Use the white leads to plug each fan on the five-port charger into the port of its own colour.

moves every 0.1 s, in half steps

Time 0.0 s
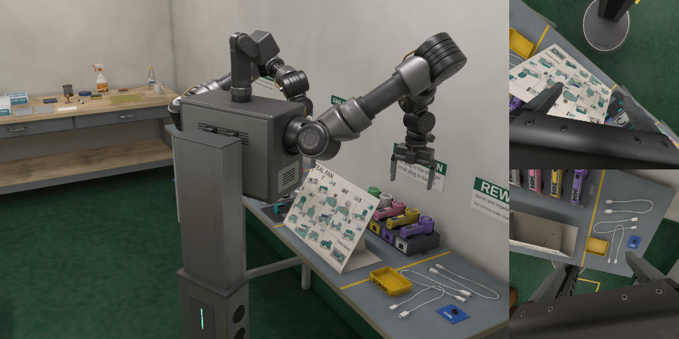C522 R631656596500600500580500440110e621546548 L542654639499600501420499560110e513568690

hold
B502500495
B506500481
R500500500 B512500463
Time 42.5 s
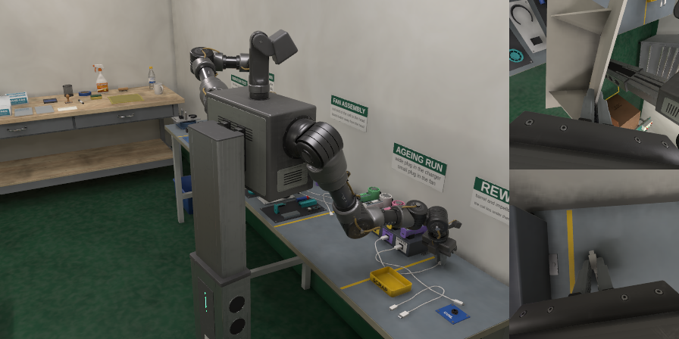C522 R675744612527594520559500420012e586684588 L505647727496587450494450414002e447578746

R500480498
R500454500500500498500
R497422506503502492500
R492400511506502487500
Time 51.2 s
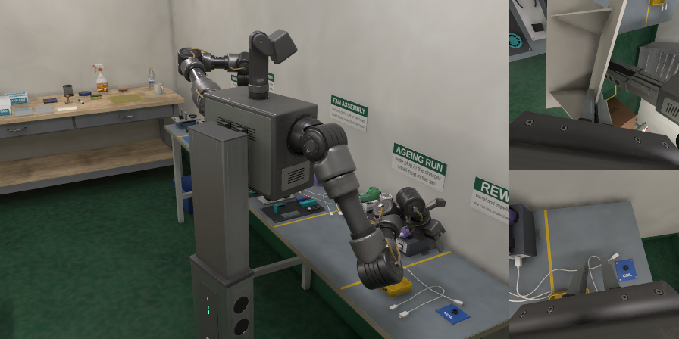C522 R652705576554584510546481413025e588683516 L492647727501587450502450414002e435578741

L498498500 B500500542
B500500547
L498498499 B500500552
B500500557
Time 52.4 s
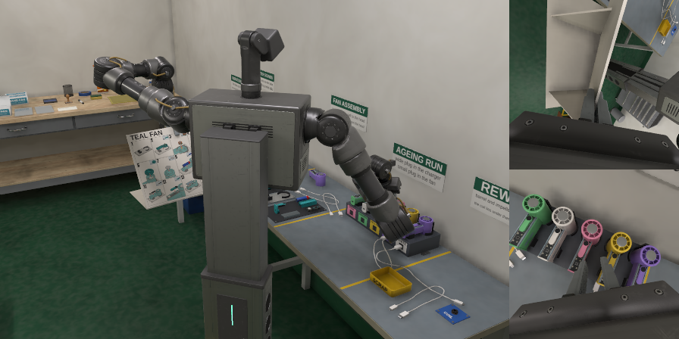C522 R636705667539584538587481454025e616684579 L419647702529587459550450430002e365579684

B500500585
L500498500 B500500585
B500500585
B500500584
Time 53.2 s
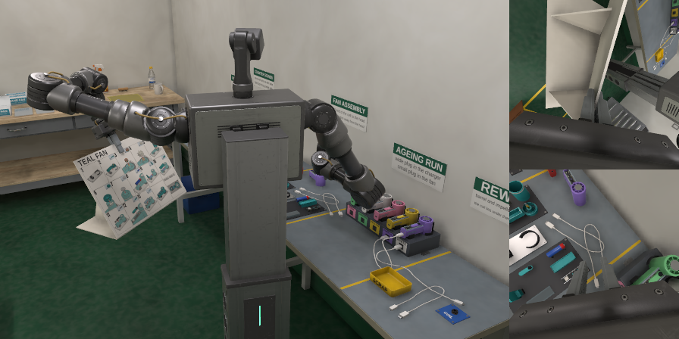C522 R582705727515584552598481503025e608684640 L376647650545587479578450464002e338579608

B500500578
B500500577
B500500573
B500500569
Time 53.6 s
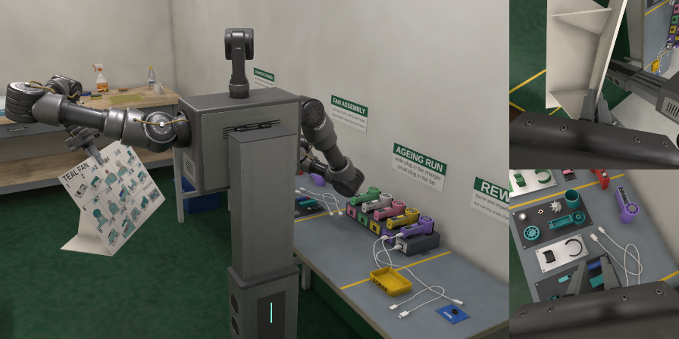C522 R550705743503584554595481525025e595684665 L367647621549586490585450482002e339579571

B500500567
B500500562
R502500500 B499500558
B499500552
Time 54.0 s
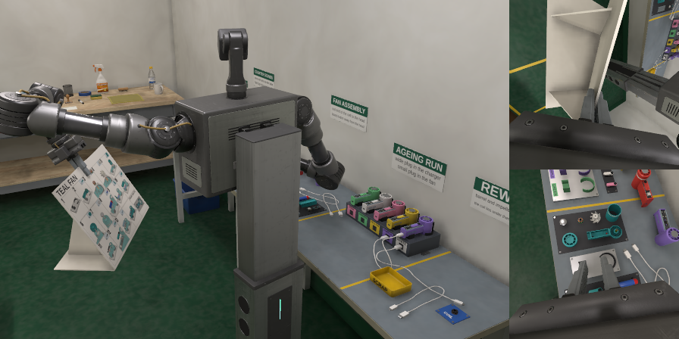C522 R522705751493584554588481542025e580683683 L364648597550586499586450498002e347579542

B500500548
L502498502 B500500543
R502500500 B500500538
B500500532
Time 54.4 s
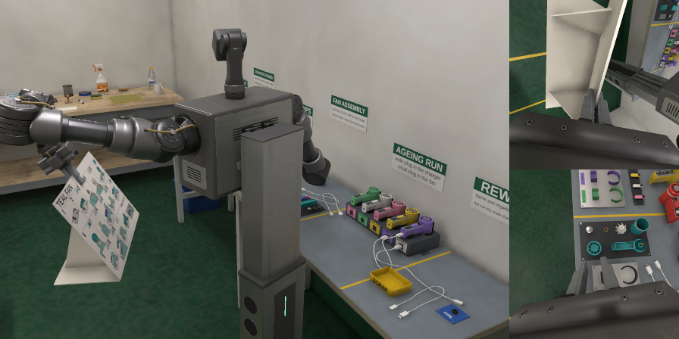C522 R502705753486584553582481553025e567683693 L365648581550586505586450509002e356579522

B500500526
R502500501 B500500521
B500500515
R502500501500502500500 L501498503 B500500509
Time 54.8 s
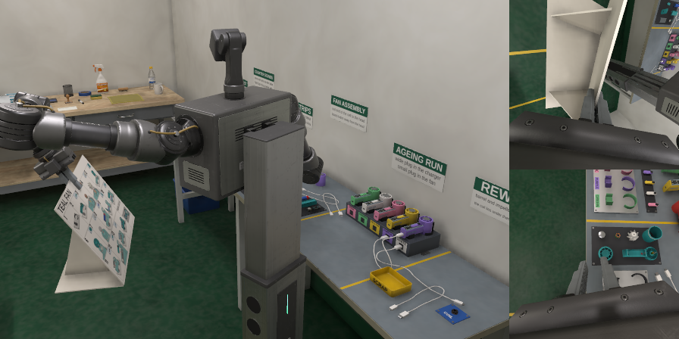C522 R493705753483584552579481558025e561684697 L366648573550587508585450514002e361579513

B501500503
R502500501 B508500500
B519500499
B532500499
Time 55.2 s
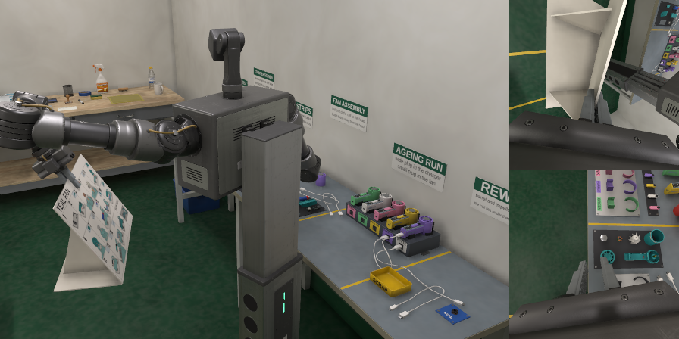C522 R490704756483584552579481558025e558683701 L363647575549587509585450514002e358579515

B542500499
B551500499
B558500499
B563500499
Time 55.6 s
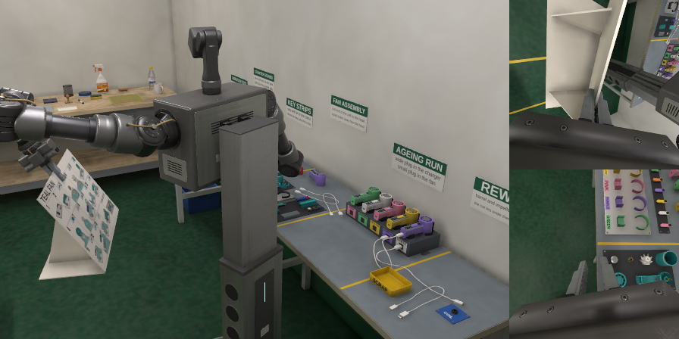C522 R472705772483584552579481558025e542683715 L345648592549587508585450515002e342579529

B564500499
B564500500
B560500500
B556500500
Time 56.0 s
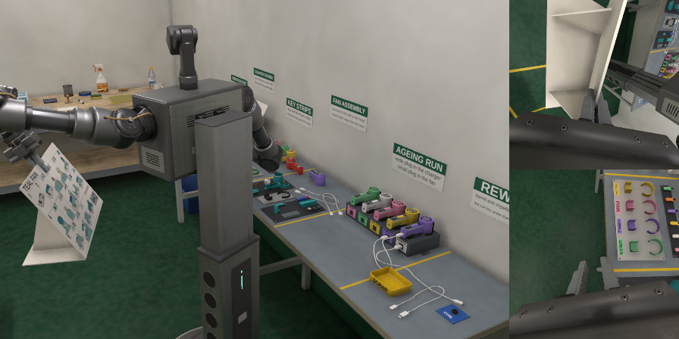C522 R451705790483584552579480558025e521683733 L324648610550586508585450515002e322579547

B548500500
B538500500
B527500500
B515500500
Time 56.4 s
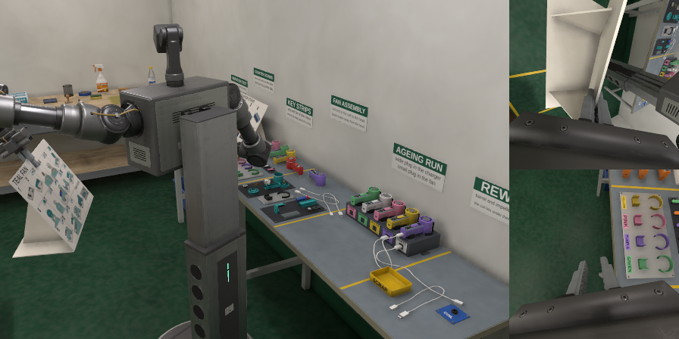C522 R440705800483584552579480557025e508683745 L312648621550586508585450515002e309579559

B505500499
B500500494
B499500486
B499500476
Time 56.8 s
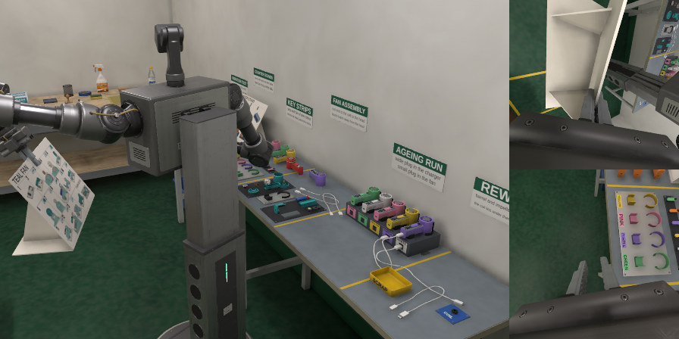C522 R445704800485584553581480555025e510683744 L313647623550587507586450512002e306579563

R501502504 L498498506 B500500466
B500500459
R502502501 L501498504 B500500452
B500500445
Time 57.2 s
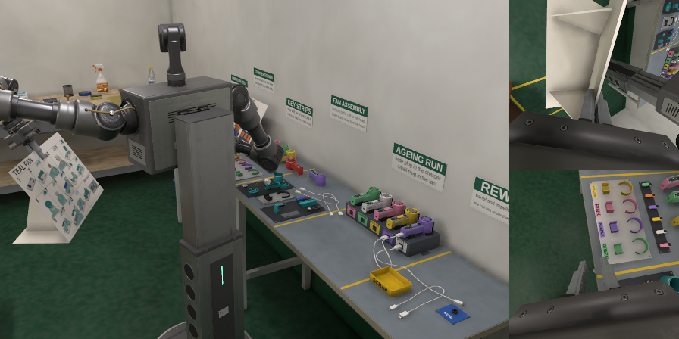C522 R466705798492584554588480544025e521683735 L311648642550586500586450500002e297578580

B500500439
R502500500 B500500434
R502500500 L502498502 B500500429
R502500500 B500500424
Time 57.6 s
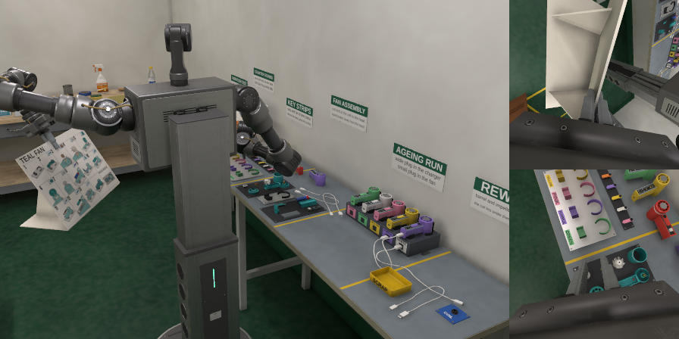C522 R498705790503584554595480525025e538683717 L314648669549586490585450482002e288578611

B500500422
L502496500 B500500420
B500500418
B500500419
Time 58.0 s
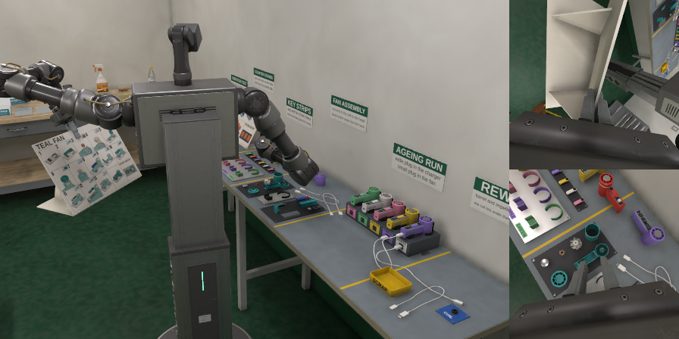C522 R532705772516584552598481501025e554683692 L324647700545586478578450462002e285578649

B500500418
R502500499 B500500421
B500500423
B500500429
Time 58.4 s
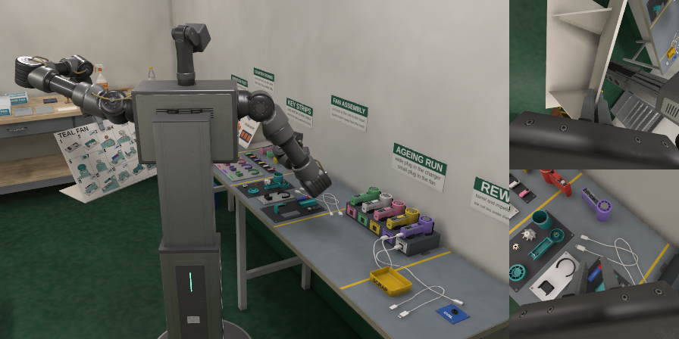C522 R561705747528584547595481477025e562683663 L341647727538586468567450445002e291578687

B500500432
B500500438
B500500444
R498500501 B500500450
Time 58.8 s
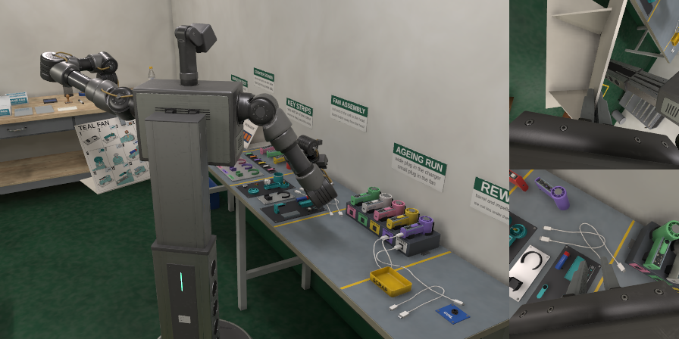C522 R578705723536584541590481460025e564683640 L359647744532586461555450433002e302578715

L499498498 B500500458
B500500466
B501500474
B501501482
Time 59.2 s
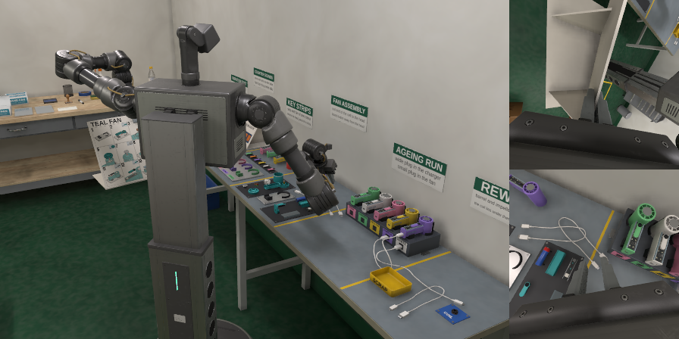C522 R585705710540584537585481452025e563683627 L369647752528587458549450428002e311578730

R497500503 L497500497 B500501491
hold
R500498500
hold
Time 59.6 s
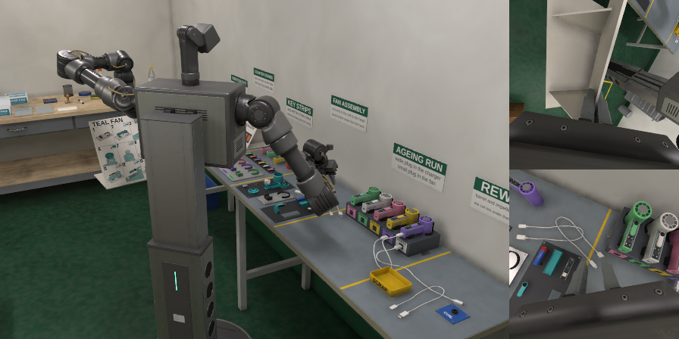C522 R586705709541584537585480451025e563683625 L369648752528587458548450428002e312579732

hold
hold
R503504500503512503496
R506508500507526507500
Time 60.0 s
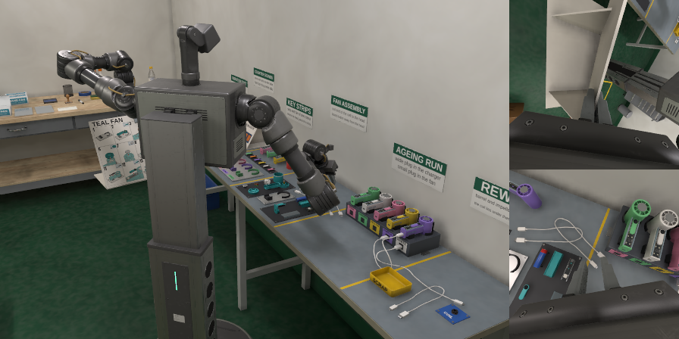C522 R586705709541584535582482445025e564683625 L370648752528587458548450428002e312579732

R508514503511542514500
R513520504517556520500
R514524506520566523500
R514526506521574521500
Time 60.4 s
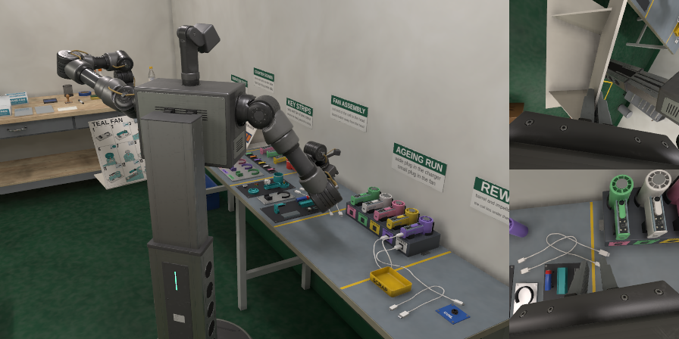C522 R588710711543586527552502414021e566681628 L369648752528587458548450428002e312579732

R516526507523578520500e525484528
R516528504524580519500e520488531
R516526504523578517500e513492533
R516526504523578514500e501500530
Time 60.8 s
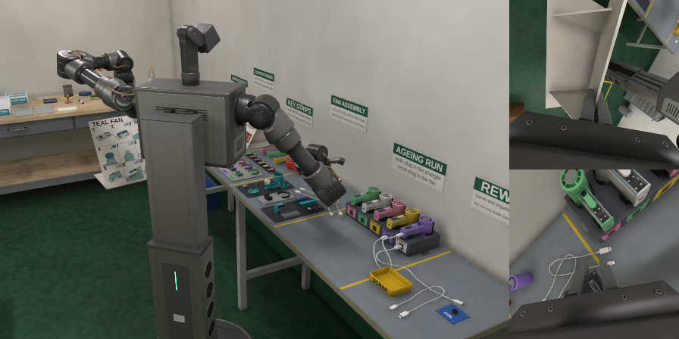C522 R592716712544588516494521402021e571678635 L370648752528587458548450428002e312579732

R514528506520580511500e501500533
R513530504517582511500e508496542
R516530504510582510500
R514530503503582511500
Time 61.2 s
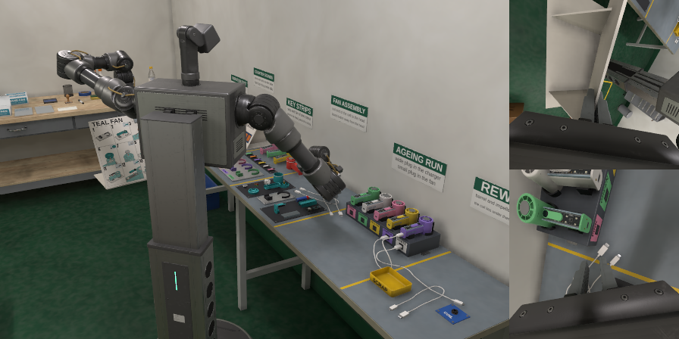C522 R595723713542591497438527426021e572678644 L369648752528587458548450428002e312579732

R513530504499584513500e487502566
R510532504496582510500e474512565
R507528504494576508500e463518556
R506524503494564508500e459520546
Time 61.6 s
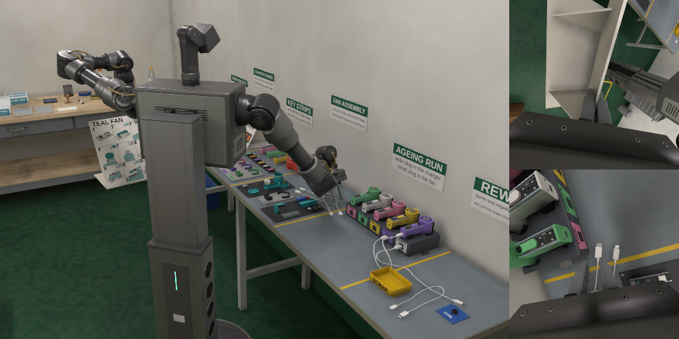C522 R597729714526593473406519473021e567680658 L370648752528587458548450428002e312579732

R504518501497548506500e466514534
R501514501499530504500e480508523
R501506501500514503500e491502511
hold
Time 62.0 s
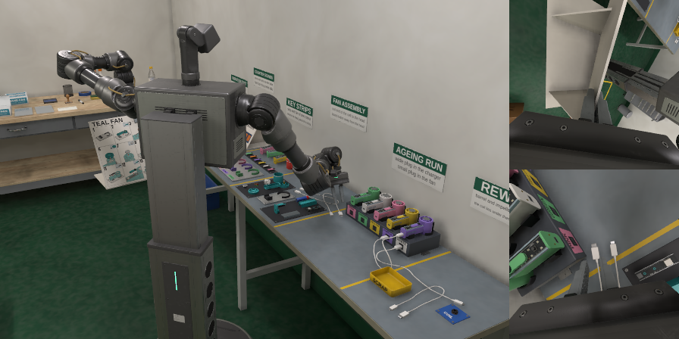C522 R598731714517593468401515492021e562682663 L370648752528586458548450428002e312579732

R501498499501500499500
hold
R501502499500500500500
R501512499494504506500
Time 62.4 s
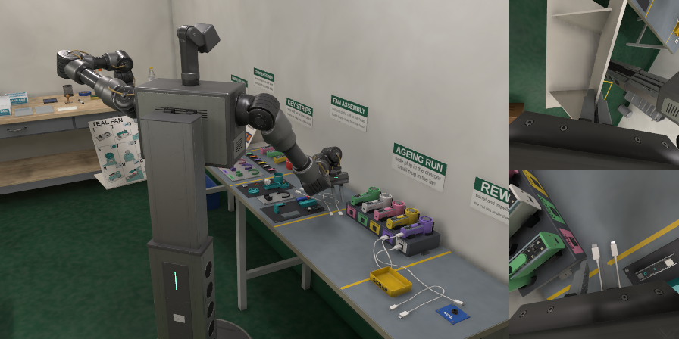C522 R598732714517593468401515492021e562682663 L369648752528587458548450428002e312579732

R504524499490506513500
R506534497487506515500
R504538496487506515500
R500532494490506513500
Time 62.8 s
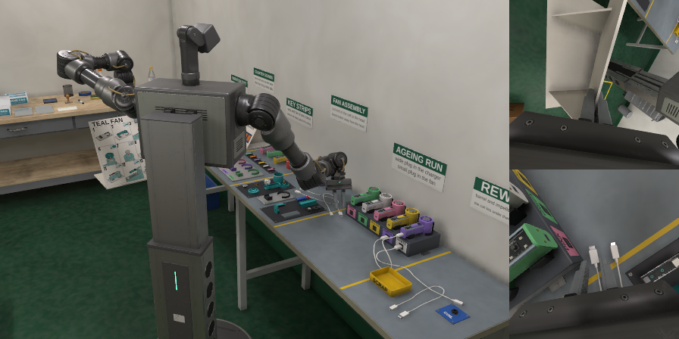C522 R599739713504591458400503496021e558680672 L370648752528587458548450428002e312579732

R499526493494504508500
R501522493
R501518493499500501500
R501512496
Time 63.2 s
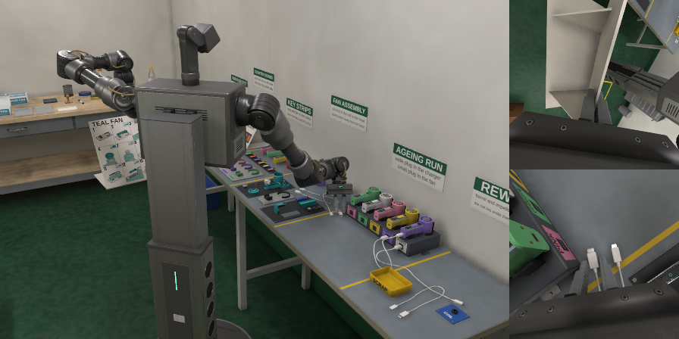C522 R599744712501590456400500498021e556680676 L369648752528587458548450428002e312579732

hold
hold
R500504500500500500479
hold
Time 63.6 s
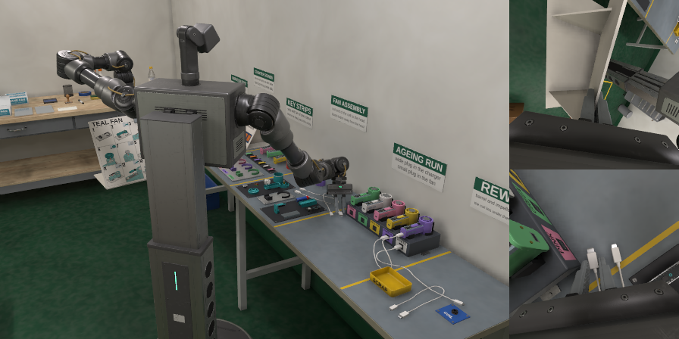C522 R599744712501590456400500498015e556680677 L369648752528587458548450428002e312579732

hold
hold
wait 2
R500484506506498494500
R499462510513496485500
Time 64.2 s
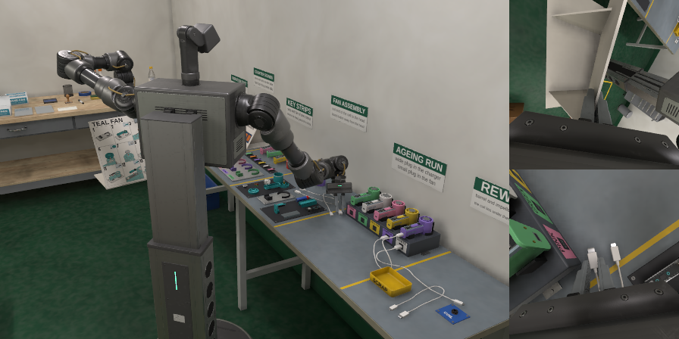C522 R599741713505591459400503497015e557680675 L370648752528586458548450428002e312579732

R500442511526492469500
R500430508538488456500
R499420510548484447500
R503416514550482445500
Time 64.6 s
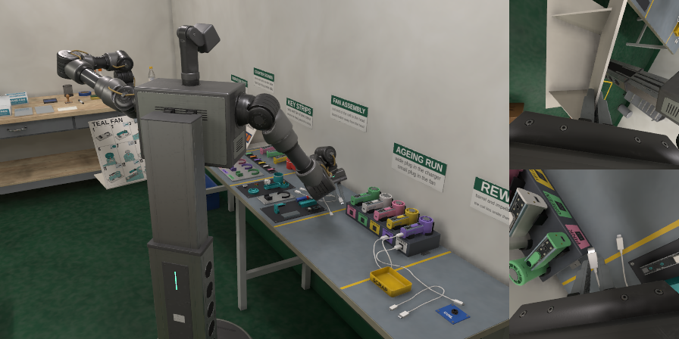C522 R599726715539591488408538493015e565682654 L369648752528586458548450428002e312579732

R537426528531472461500
R579438543509464477500
R604442549493460484500
R613440540487458482500
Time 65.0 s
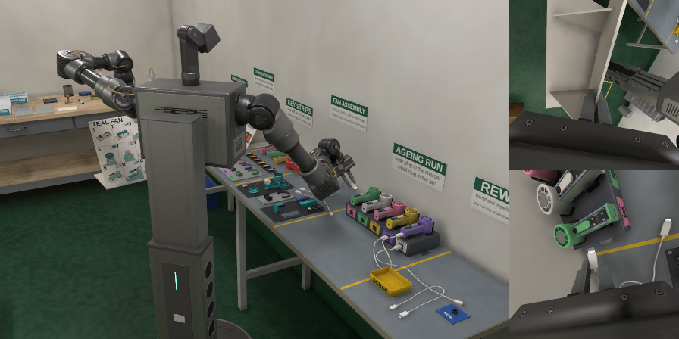C522 R616712724554584506420554472015e568680651 L370648752528587458548450428002e312579732

R614434516485454482500
R605432489480450480500
R568440444480452480500
R529450401477458483500
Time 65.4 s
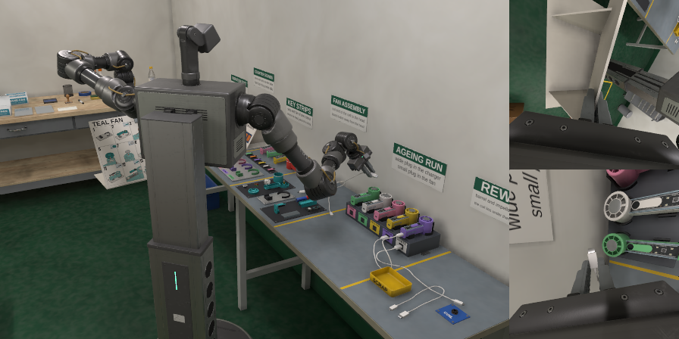C522 R634699718561577515443557440015e565682651 L370648752528586458548450428002e312579732

R489474378477464489500
R460500380480470497500
R434530394483474508500
R419550406484478515500
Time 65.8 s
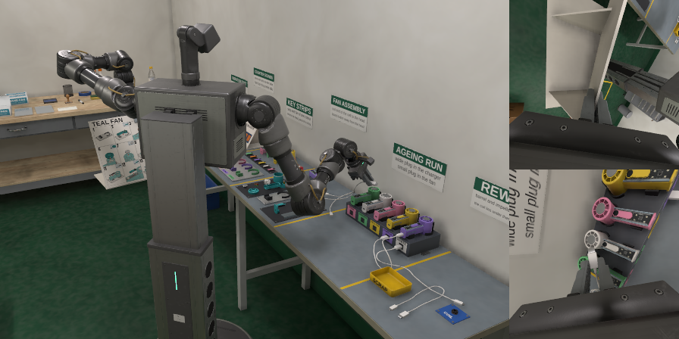C522 R624701694557580518459547422015e551691634 L369647752528587458548450428002e312579732

R410560415484482518500
R411562419484480518500
R437568444477462511500
R468576476470442501500
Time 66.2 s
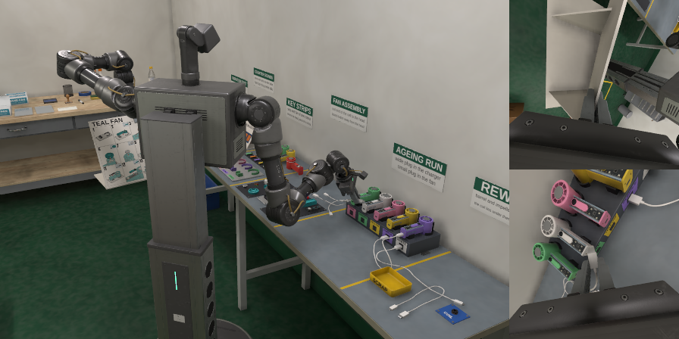C522 R609714679545587518476531408015e528698631 L369647752528587458548450428002e312579732

R489584497465428493500
R497588503465424490500
R497582503466430491500
R497568503472440491500
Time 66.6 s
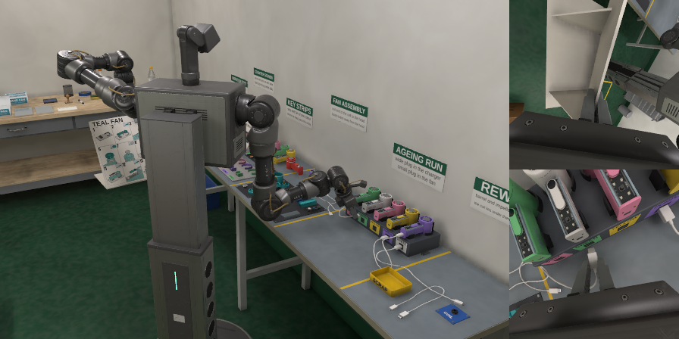C522 R608732680541589518528507404015e513700647 L369648753528586458548450428002e312579732

R507550501480458494500
R513532507492476497500
R511514506
R503504506500498500500
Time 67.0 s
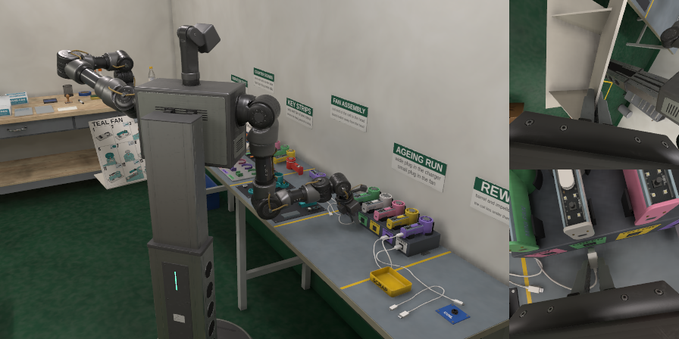C522 R610738681540590519543500410015e513700650 L370648752528587458548450428002e312579732

R500500500
hold
hold
R503500500
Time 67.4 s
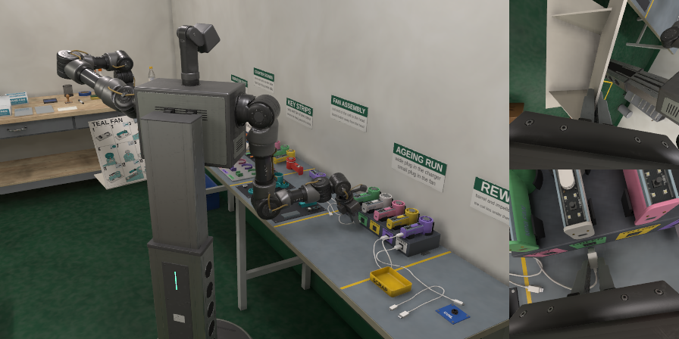C522 R609738681540590519543500410015e513700650 L369648752528587458548450428002e312579732

R506500500
R507500501
R506500503
R506498503
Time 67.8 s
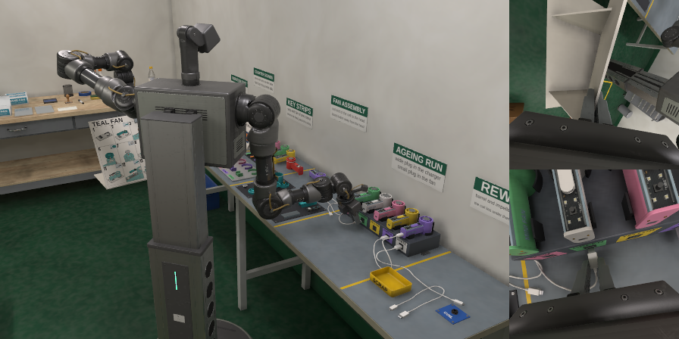C522 R611738681540590519543500410015e514700651 L369648752528586458548450428002e312579732

R506498503
R508500503
R511500506
R517502506
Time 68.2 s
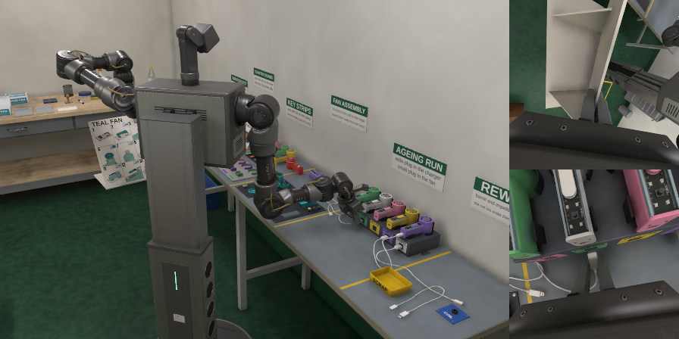C522 R612738682539590519543500410015e516700651 L369648752528586458548450428002e312579732

R520502506
R521502507
R525502509
R524502507500500497500
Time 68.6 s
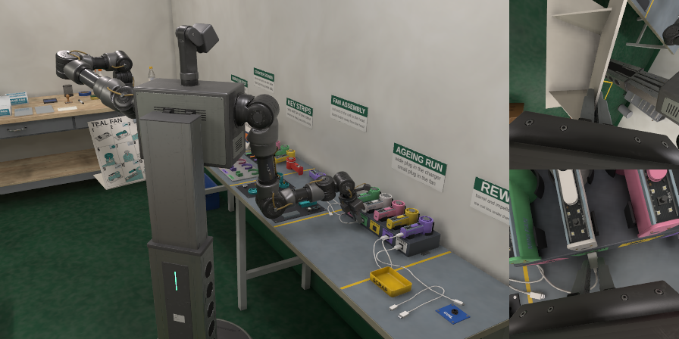C522 R613738682538590519543500410015e518699651 L369648752528586458548450428002e312579732

hold
R517502506
hold
R516502504
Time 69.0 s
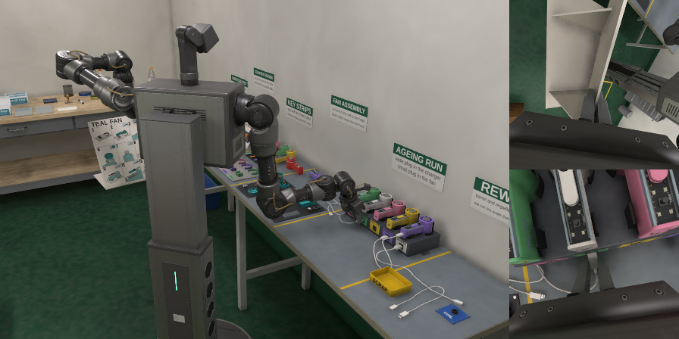C522 R613738682538591519544500410015e519699651 L369648752528586458548450428002e312579732

R510502501
R501502499
R499502496
R496502496
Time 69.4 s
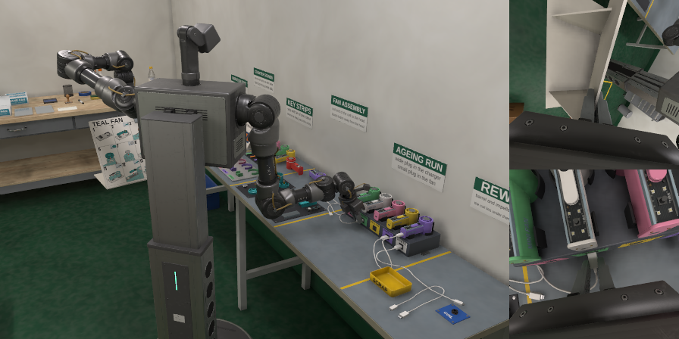C522 R613738682540590519544500410015e517699651 L370648752528587458548450428002e312579732

hold
hold
R499498499500500500500 B500500500
hold
hold
